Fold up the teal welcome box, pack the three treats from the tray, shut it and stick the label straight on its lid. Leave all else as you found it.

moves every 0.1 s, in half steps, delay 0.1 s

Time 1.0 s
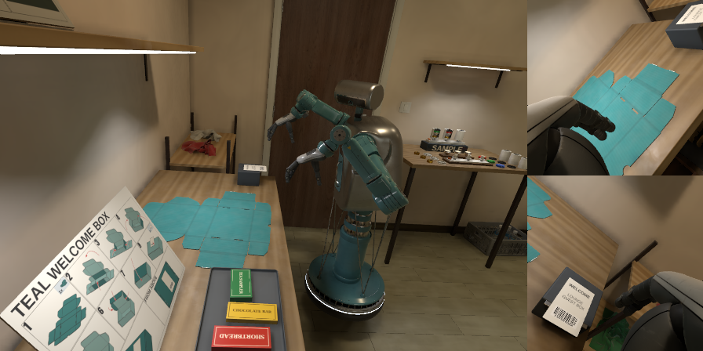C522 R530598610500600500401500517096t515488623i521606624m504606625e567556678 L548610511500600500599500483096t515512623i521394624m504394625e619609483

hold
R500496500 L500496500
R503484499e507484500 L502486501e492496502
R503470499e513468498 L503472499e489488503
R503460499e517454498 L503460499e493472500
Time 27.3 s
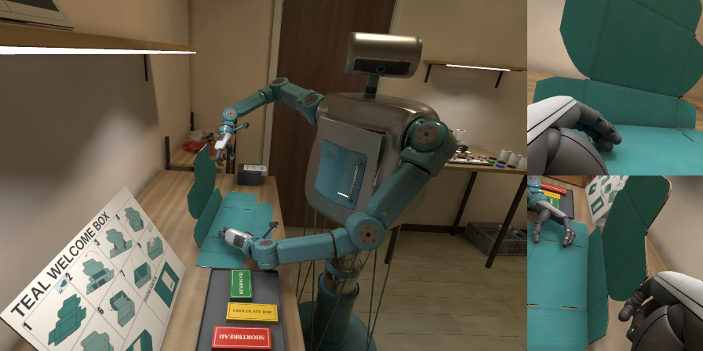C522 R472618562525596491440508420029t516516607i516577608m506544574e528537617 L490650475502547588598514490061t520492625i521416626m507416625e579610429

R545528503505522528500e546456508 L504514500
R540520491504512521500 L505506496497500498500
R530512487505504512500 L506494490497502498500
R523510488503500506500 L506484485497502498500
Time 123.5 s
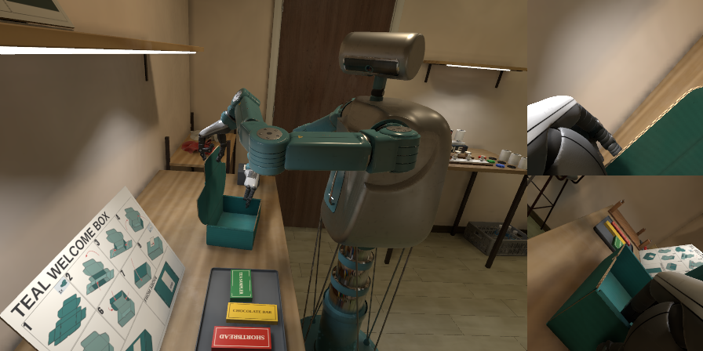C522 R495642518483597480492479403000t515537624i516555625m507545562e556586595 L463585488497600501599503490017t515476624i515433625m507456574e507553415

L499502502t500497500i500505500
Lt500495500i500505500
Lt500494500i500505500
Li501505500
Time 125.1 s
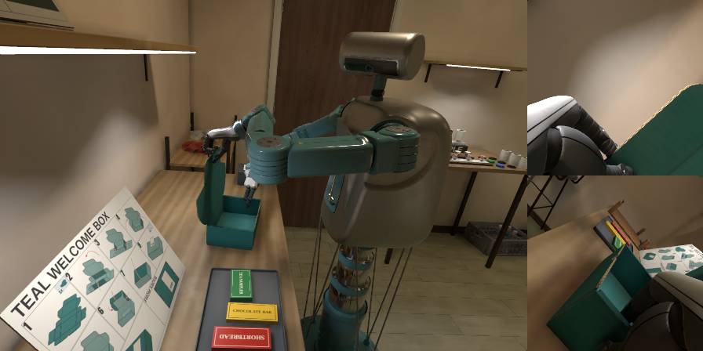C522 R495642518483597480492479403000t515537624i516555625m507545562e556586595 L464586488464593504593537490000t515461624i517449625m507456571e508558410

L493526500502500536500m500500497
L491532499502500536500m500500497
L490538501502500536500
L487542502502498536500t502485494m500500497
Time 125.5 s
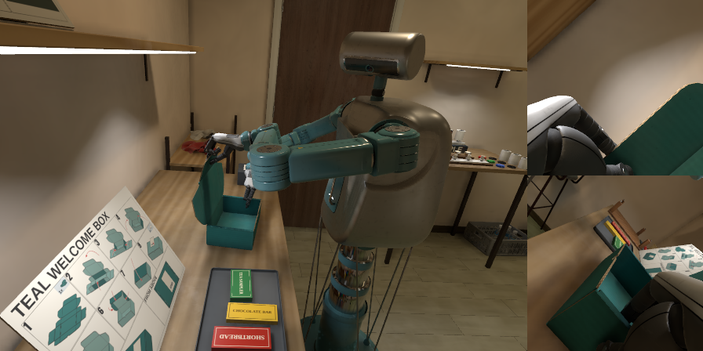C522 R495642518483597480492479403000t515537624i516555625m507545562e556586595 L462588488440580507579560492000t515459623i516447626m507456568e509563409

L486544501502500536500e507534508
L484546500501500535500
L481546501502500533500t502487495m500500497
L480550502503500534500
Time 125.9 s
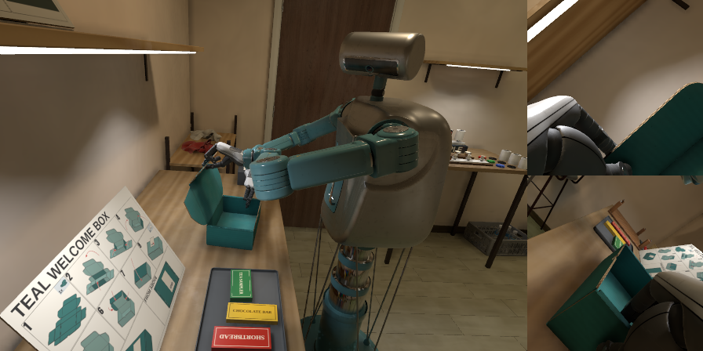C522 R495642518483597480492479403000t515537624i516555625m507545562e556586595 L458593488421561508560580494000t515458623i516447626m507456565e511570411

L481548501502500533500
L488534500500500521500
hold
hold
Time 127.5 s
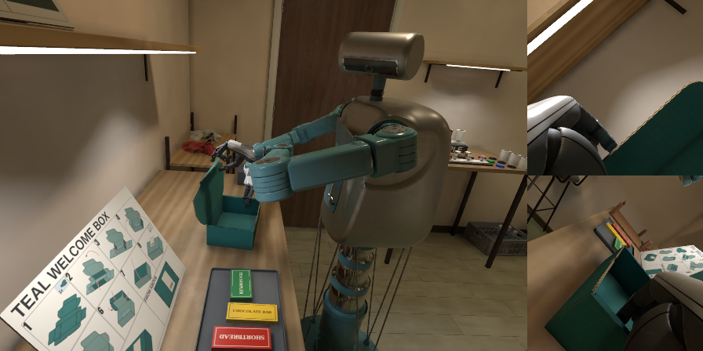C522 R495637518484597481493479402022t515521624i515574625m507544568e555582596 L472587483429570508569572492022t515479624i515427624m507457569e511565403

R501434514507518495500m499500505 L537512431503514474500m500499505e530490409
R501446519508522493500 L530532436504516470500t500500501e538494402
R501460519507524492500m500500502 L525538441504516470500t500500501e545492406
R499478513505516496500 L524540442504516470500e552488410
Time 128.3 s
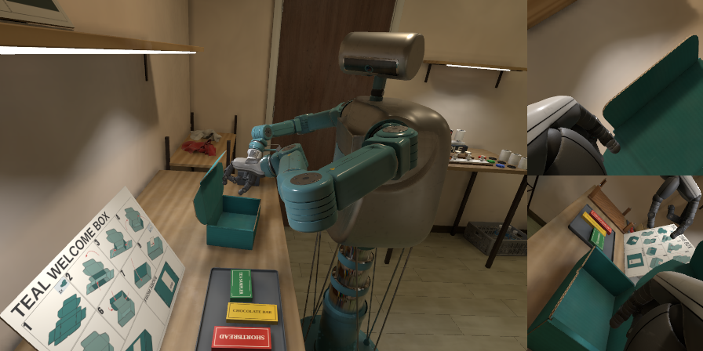C522 R495622523486598490474486404026t515519624i516575625m506544574e556574601 L486599458467591523589538477026t515481625i515425625m507456574e531560365

L521536447504514470500
L513522466503510483500
L504508489501504494500
hold
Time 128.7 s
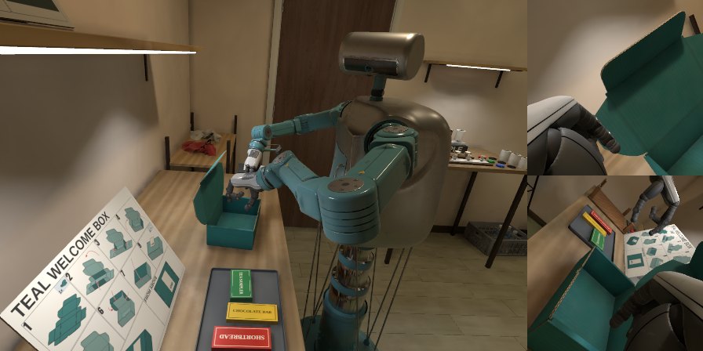C522 R495622522486598490474486404026t515519624i516575625m506544574e556574601 L490606449484595528592524470026t515481625i515425625m507456574e540557358

L499500502
hold
R500500500 Lt500504500i501495501m499500504
Lt500513501i502485502m499499521
Lt500523500i503476500m497478542
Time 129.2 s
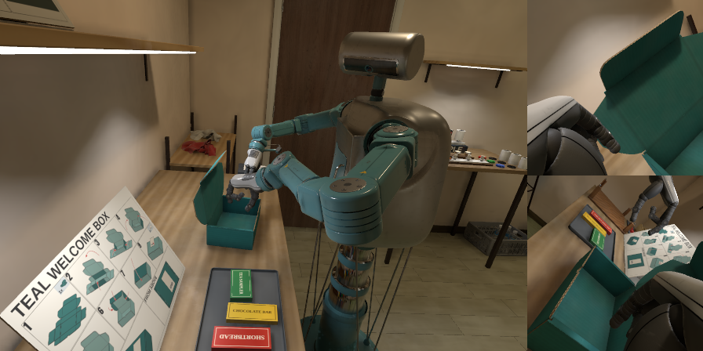C522 R495622523486598490474486404026t515519624i516575625m506544574e556574601 L490606449485595527592524470028t515483625i515422626m506456576e540557358

Lt500526498i506476498m498445545
Lt500520497i505483497m499446531
Lm500458511
Lm501480500
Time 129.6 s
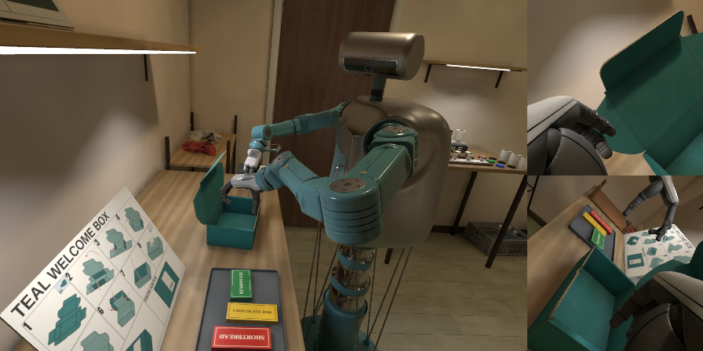C522 R495622523486598490474486404026t515519624i516575625m506544574e556574601 L490606449485595527592524470093t515509623i521396625m504407626e540557358

Lm500490499
hold
Ri500501500
Rt500494501i500507501m500500508
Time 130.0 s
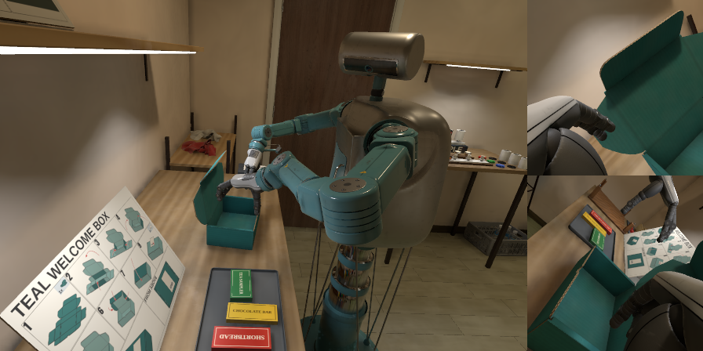C522 R495622523486598490474486404026t515519624i516575625m506544574e556574601 L490606449485595527592524470096t515512623i521394624m504394625e540557358

Rt500484502i502518502m499509529
Rt500475501i504522501m498537547
Rt500475498i504520499m498560542
Ri504514497m499555523
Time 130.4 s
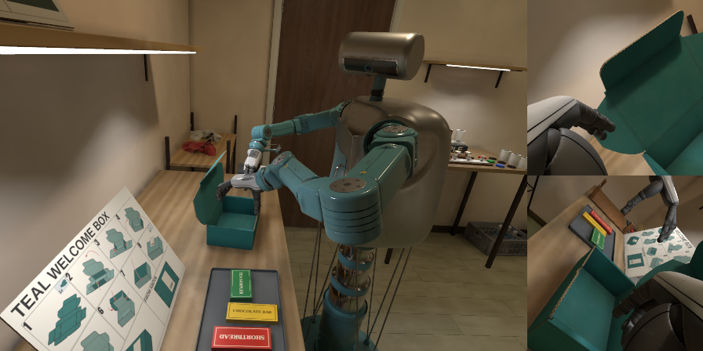C522 R495622523486598490474486404074t515496625i519598626m504573621e556574601 L490606449485595527592524470096t515512623i521394624m504393625e540557358

Rm500529504
Rm500512499
hold
hold
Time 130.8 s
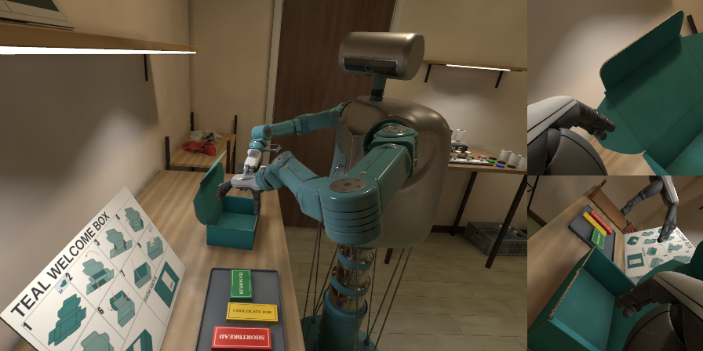C522 R495622523486598490474486404096t515489623i521606624m504605625e556574601 L490606449485595527592524470096t515512623i521394624m504393625e540557358

hold
hold
R494494503497514494500t500506501i500498500m500498500 L506518466496488495500t500494501i500505501m500502500
R488488505494528487500t500512501i500493501m500492500 L509538432490476490500t500489502i500511501m500508500
R488486505492532486500t500516501i500488501m500487500 L511546416486472488500i500514501m500513500e536494477
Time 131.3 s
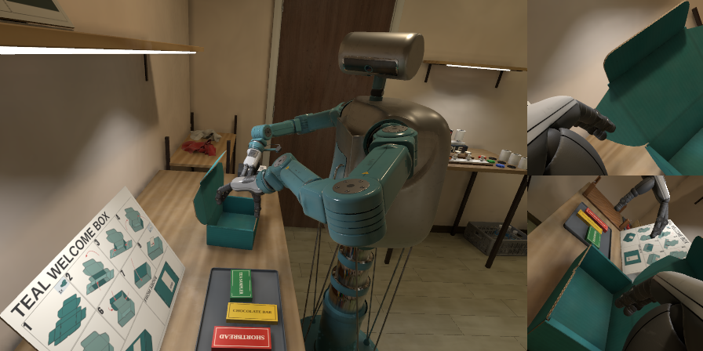C522 R494621523490599489464486408095t515494624i521603625m504604625e557574601 L491610442486596523595519477095t515507624i521399625m504396625e544558356

R488486505492532486500t500513500i500486500m500487500 L511546416486472488500t500492501i500506500m500513500
R487488506492534486500t500513500i500487500m500487500e501488505 L510544418488472489500t500495500i500505500m500506500
R484488507492534486500t500514500i500488500m500488500 L512544419486472488500t500496500m500504500
R487486506493534484500t500516500i500487500m500488500 L510544418486470488500t500493500i500507500m500502500
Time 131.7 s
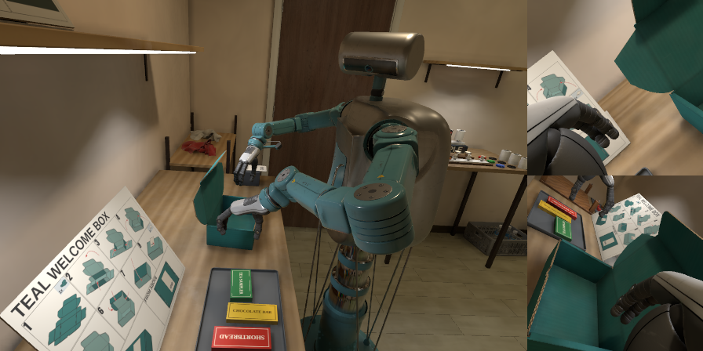C522 R492618524497599484442485420061t515510624i521586625m504588625e557572602 L494619424491599511599510496076t515499624i521409625m504407625e551557351

R487486506493534484500t500514500i500487500m500488500 L510546418486472488500t500498500i500501500
R487488506492532486500i500488500m500488500 L510546418486472488500
R487488506492532486500t500501500i500495500m500489500 L512542424488474489500
R487488506492532486500t500501500i500495500m500495500 L507526451493482492500
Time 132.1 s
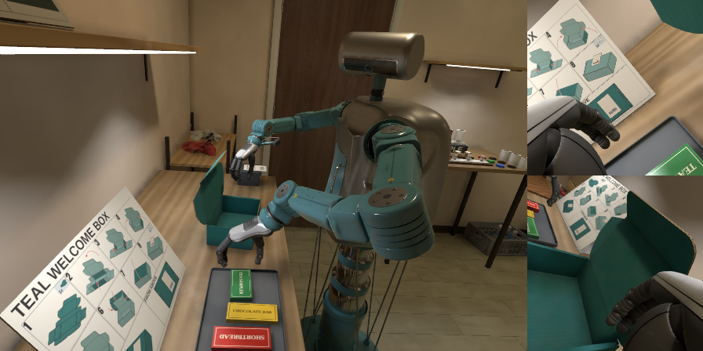C522 R489615525503598479423489438034t515523624i521572625m504573625e557572603 L496629406499600501599501516072t515496624i521410625m504409625e556557349

R488486505492534486500t500498500i500499500 Lt500501500
R487488506493534484500t501508498i500494499m500499499 L498500499
R487488506493532484500t500501500i500498500m500498500
R487488506492532486500t501506499i500496500m500498500
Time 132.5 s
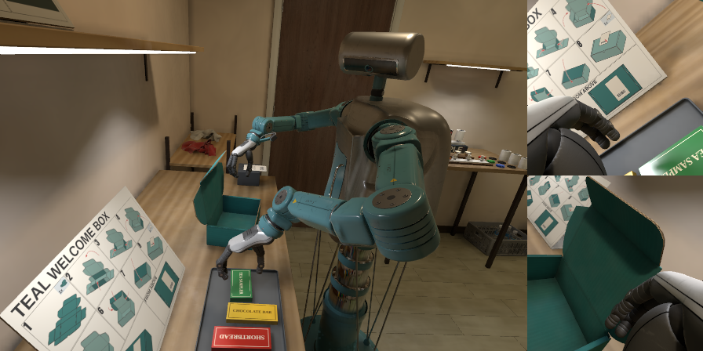C522 R487612526508596472409495459028t515526623i521568625m504570625e556572602 L496630404500600500598500519072t515497624i521410625m504409625e557557349

R490488506492532486500t501514497i500491498m500495499
R494492503496520491500t500501500i500499500m500499500
Rt499496501i500503500
Rt499491502
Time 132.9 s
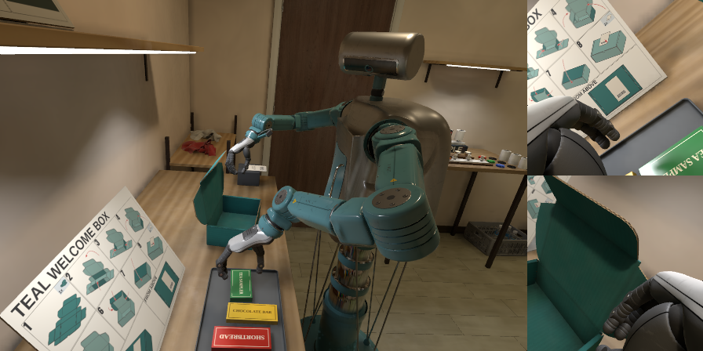C522 R485611527509594467404500473022t515530623i521566625m504568625e555572602 L496630404500600500598500519072t515497624i521410625m504409625e557557349

Ri500503501
B499500499
B495500489
B487501473
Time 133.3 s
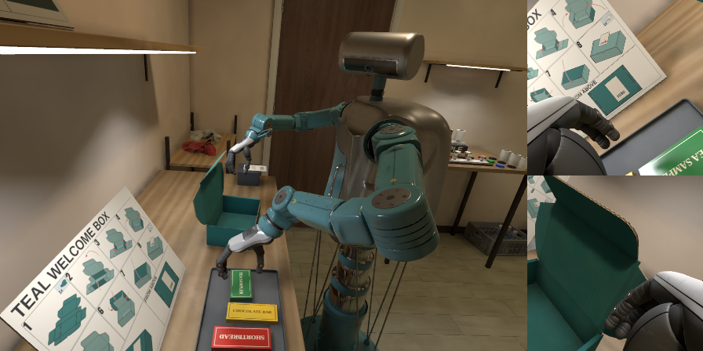C522 R486611528509594467403500474028t515525624i521569626m504569625e558572602 L496630405500600500598500518072t515497624i521410625m504409625e556557350

B481501461
B481501461
B487501474
hold
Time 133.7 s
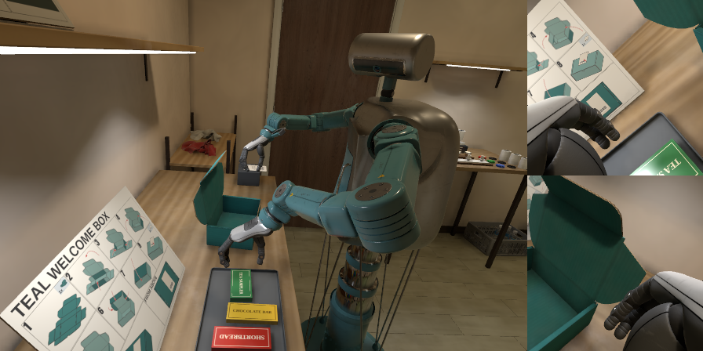C522 R500610539505594466401500484028t515525624i521569626m504569625e578572605 L497630415500600500600500508072t515497624i521410625m504409625e550557354

hold
hold
hold
hold
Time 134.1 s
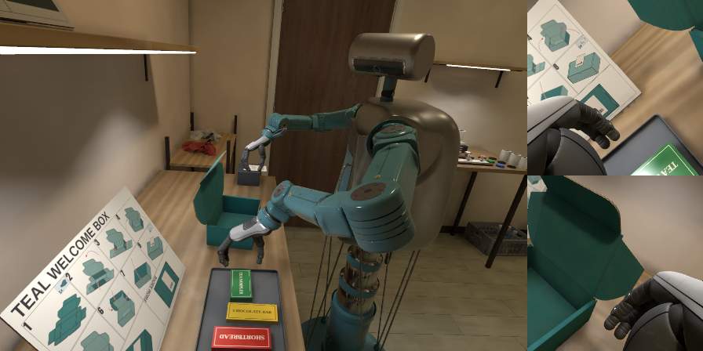C522 R500611539505594466401500484028t515525624i521569626m504569625e578572604 L496630415500600500600500508072t515497624i521410625m504409625e550557354

hold
hold
L498530499m500501500
L498562499500498500500
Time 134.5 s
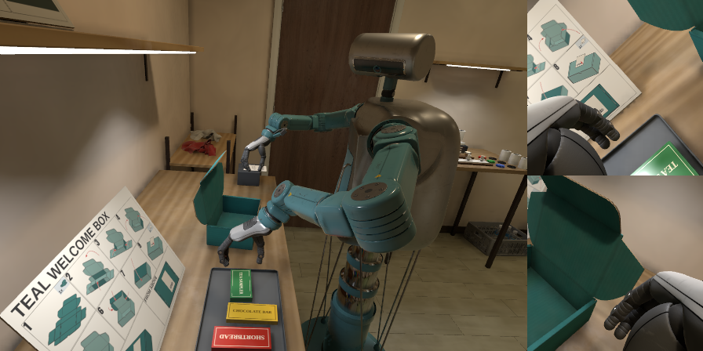C522 R500611539505594466401500484028t515525624i521569626m504569625e578572605 L496632415500600500600500508072t515497624i521410625m504409625e549558354

L498576499
L497570501
L500554500
L502536501
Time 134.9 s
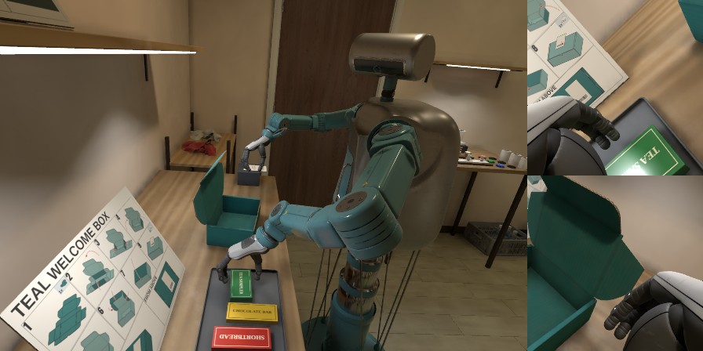C522 R500611539505594466401500484028t515525624i521569626m504569625e578572604 L496647415500600500600499509072t515497624i521410625m504410625e546564357

L500518500
hold
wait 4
L500498500
hold
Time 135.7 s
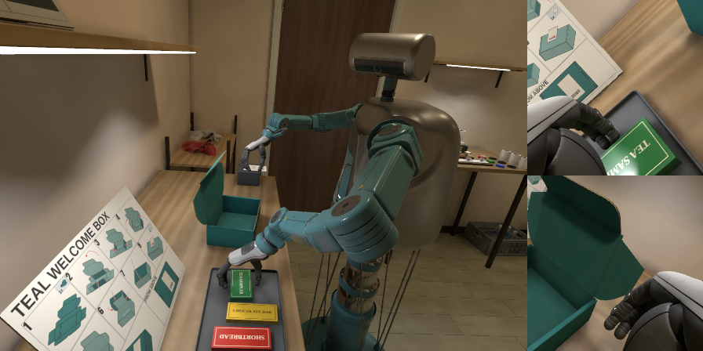C522 R500611539505594466401500484028t515525624i521569626m504569625e578572604 L496649415500600500600500509072t515497624i521410625m504410625e546565358

hold
hold
Lt500496500i500505500m500505500
hold
Lt500496500i500505500m500505500
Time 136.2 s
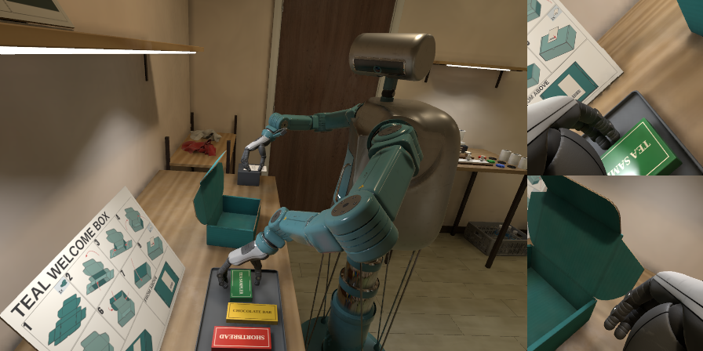C522 R500611539505594466401500484028t515525624i521569626m504569625e578572605 L496649415500600500600500509066t515495624i521413625m504413625e546565358

Lt500496500i500505500m500505500
Lt500496500i500505500m500505500
Lt500496500i500505500m500505500
Lt500496500i500505500m500505500
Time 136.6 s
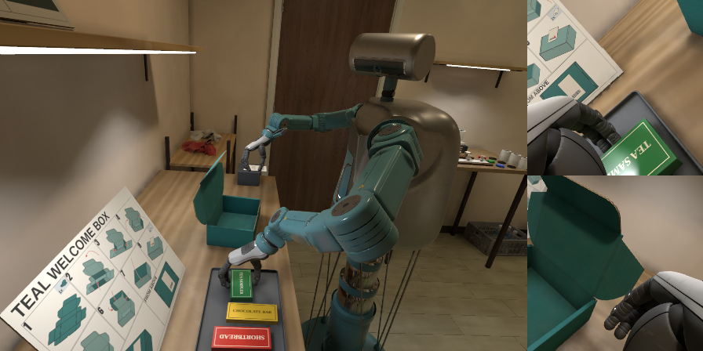C522 R500611539505594466401500484028t515525624i521569626m504569625e578572605 L496649415500600500600500509057t515491624i521419625m504418625e546565358

Lt500501500i500505500m500505500
Lt500499500i500501500m499500500
Lt500494500i500502500m499500500
Lt500489500i500503500
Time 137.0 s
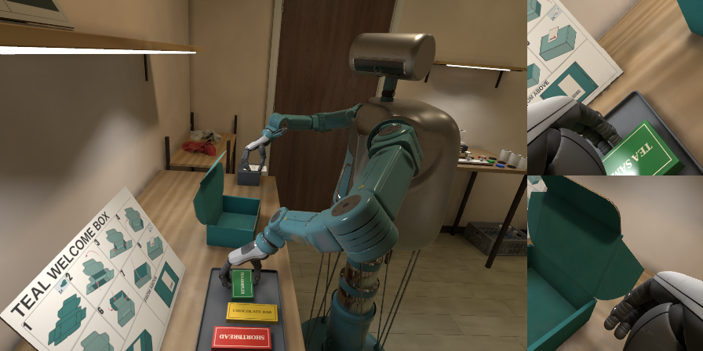C522 R500611539505594466401500484028t515525624i521569626m504569625e578572605 L496649415500600500600500509056t515491624i521421625m504420625e546565358

Lm501501500
Li500505499m501503499
Li500506499m501504499
hold
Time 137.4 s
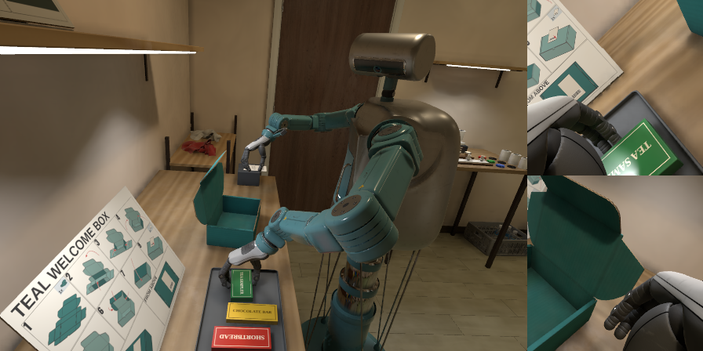C522 R500611539505594466401500484028t515525624i521569626m504569625e578572604 L496649415500600500600500509054t515489625i521420625m504420625e546565358

hold
L498494499
L501482498
L500456500
L498424503
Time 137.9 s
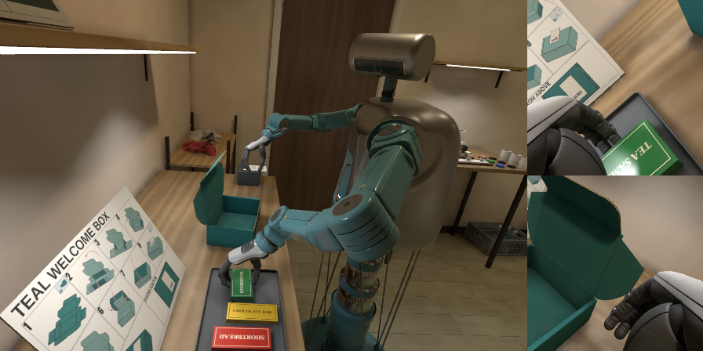C522 R500611539505594466401500484028t515525624i521569626m504569625e578572605 L496646415500600500600500509054t515489625i521421625m504420625e547563356

L487412518500502500500
L475420543500506500500e472478512
L462438566500510500500
L455456578498512499500
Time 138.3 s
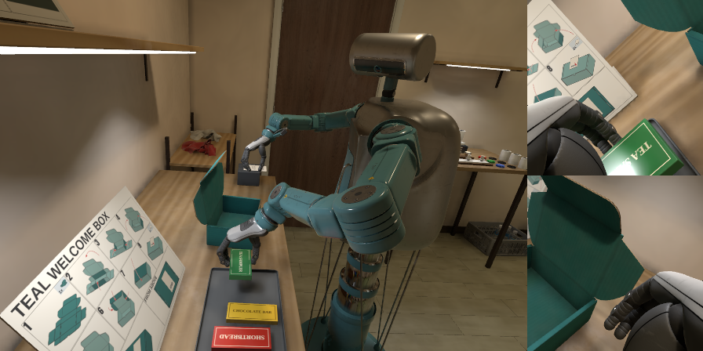C522 R500611538505594466401500484028t515525624i521569626m504569625e578572605 L492629421500600500600500506054t515489625i521421625m504420625e542558358

L459470587500512500500
L466476596500512500500
L477484600500510500500
L490490602499508502500
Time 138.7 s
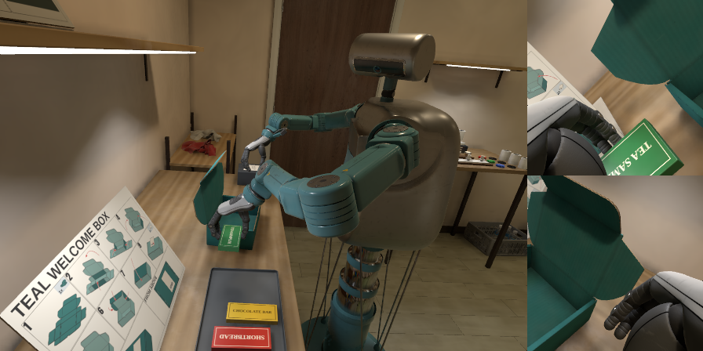C522 R500611539505594466401500484028t515525624i521569626m504569625e578572605 L484622440501600500600499497054t515489625i521421625m504420625e527561372

L498496603e441512582
L503500603502504501500e447510587
L505500604502504501500e455512590
L505500604502504501500e462514594
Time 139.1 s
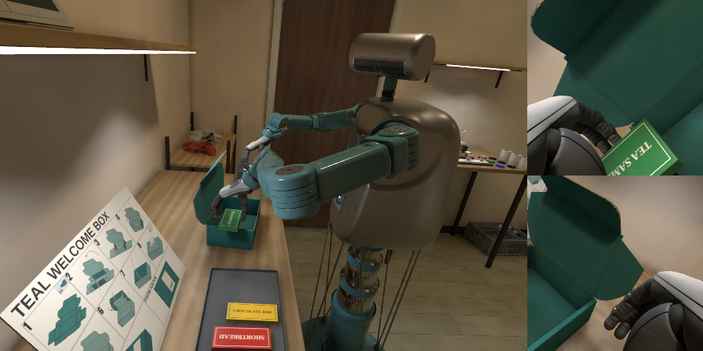C522 R500611539505594466401500484028t515525624i521569626m504569625e578572604 L484622462500600500600500493054t515489625i521421625m504420625e516564390

L503504603500504500500t501492499e468514595
L505516600500504500500e477518595
L504538585e490526582
L501568558502502501500e502538561
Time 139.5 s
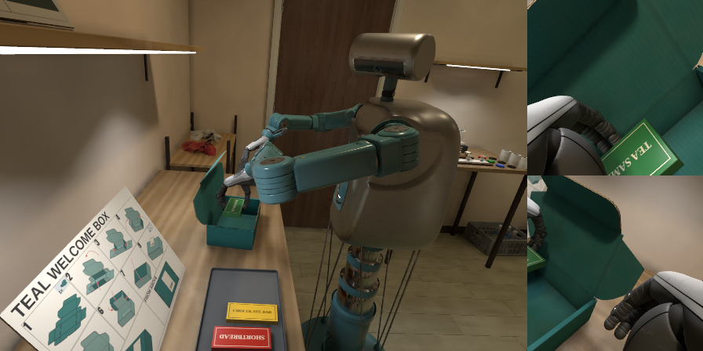C522 R500611539505594466401500484028t515525624i521569626m504569625e578572604 L485624484500600500600500490054t515489624i521421625m504420625e511568410

L500590532e510548538
L499602513e515552522
L499588502
L501558498
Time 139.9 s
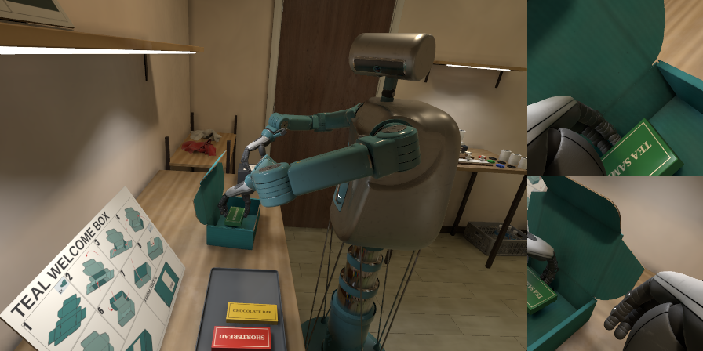C522 R500611539505594466401500484028t515525624i521569626m504569625e578572605 L485643490500600500599500490054t515489624i521421625m504420625e514578417

L501528498
hold
L500502500
hold
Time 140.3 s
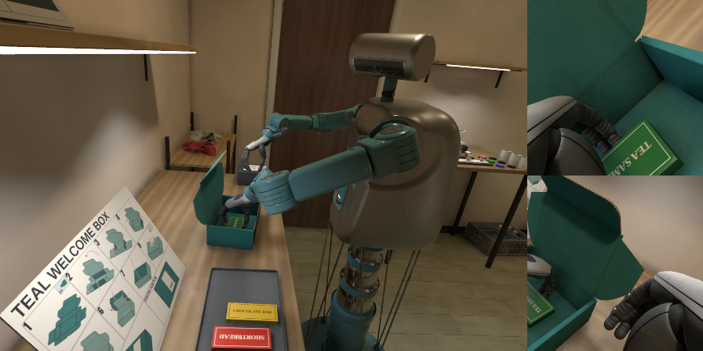C522 R500611539505594466401500484028t515525624i521569626m504569625e578572605 L485649490500600501599500490054t515489624i521421625m504420625e515580417

hold
Lt500496500i500503500m500502500
Lt501500500i500501500m500501500
Lt500501500i500499500m500499500
Lt500502500i500498500m500498500
Lt500502500i500497500m500497500
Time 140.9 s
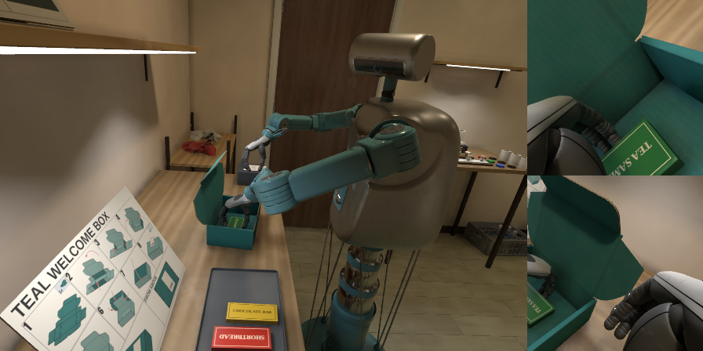C522 R500611539505594466401500484028t515525624i521569626m504569625e578572605 L485649490500600501599500490056t516491624i521420625m504419625e515580417

Lt500503500i500497500m500497500
L500500500498500499500t500504500i500494500m500494500
Lt500502500
hold
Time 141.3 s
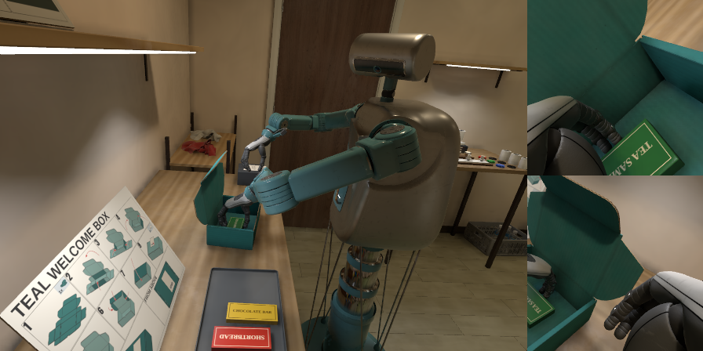C522 R500611539505594466401500484028t515525624i521569626m504569625e578572605 L485649490500600500599500490064t516494624i521415625m504415625e515579417

hold
hold
hold
L500476500
L501432498
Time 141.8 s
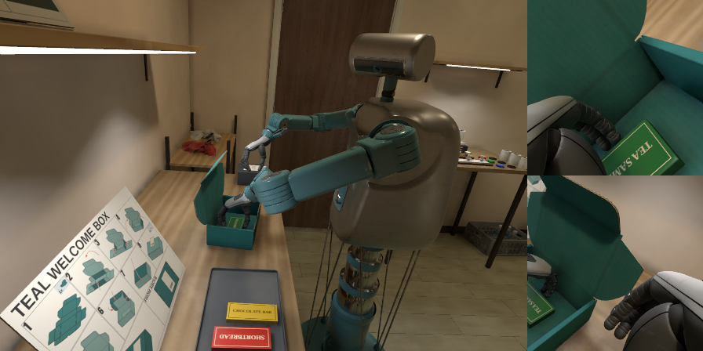C522 R500611539505594466401500484028t515525624i521569626m504569625e578572605 L485647490500600500599500490067t516494624i521413625m504412625e515579417

L501400491500502500500e482446476
L499392481500506500500e482438467
L499410458500514500500e493446440
L497444425500526500500e509458404
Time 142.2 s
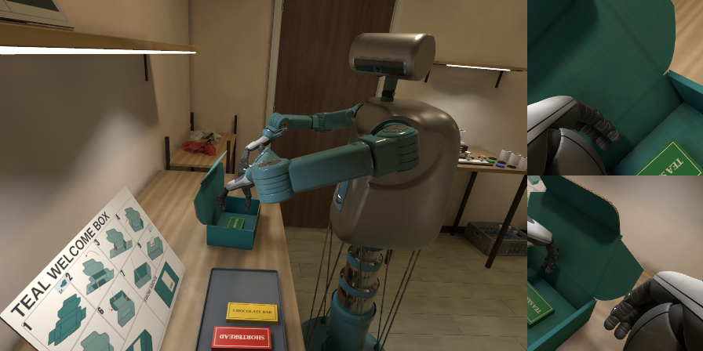C522 R500611539505594466401500484028t515525624i521569626m504569625e578572604 L485626486500600500599500485067t516494624i521413625m504412625e512567409

L495472400500534500500e527466377
L496490391501538498500e544470371
L496496391501540498500e557470376
L497498390498540499500e567468384
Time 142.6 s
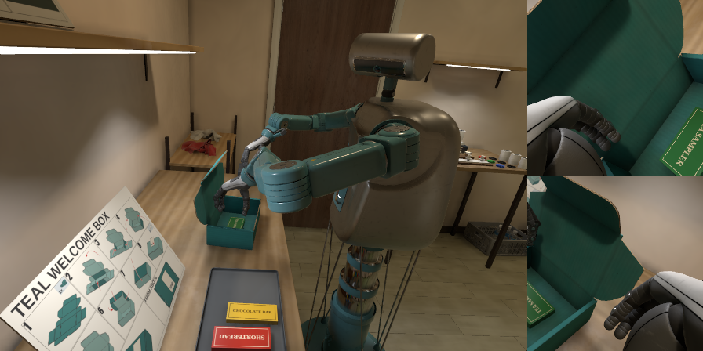C522 R500611538505594466401500484028t515525624i521569626m504569625e578572604 L484622464500600501591500459067t516494624i521413625m504412625e520561382

L495498389498538499500e572470399
L498500388500538500500e576470412
L502502388500540500500
L510506390498540499500
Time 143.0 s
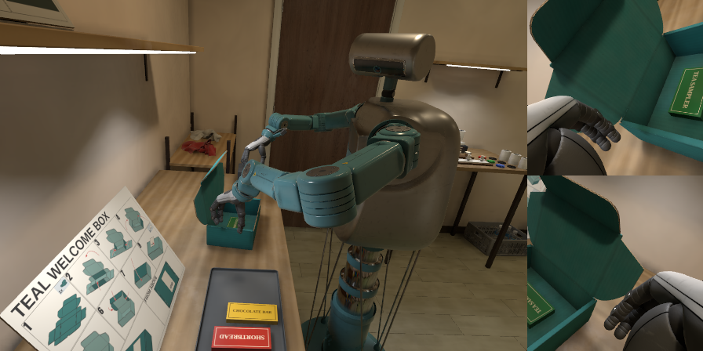C522 R500611539505594466401500484028t515525624i521569626m504569625e578572605 L484622440500600500575500434067t516494624i521413625m504412625e536554362

L516508392500538500500
L523510391500538500500
L525512392498538499500
L529514394498540499500
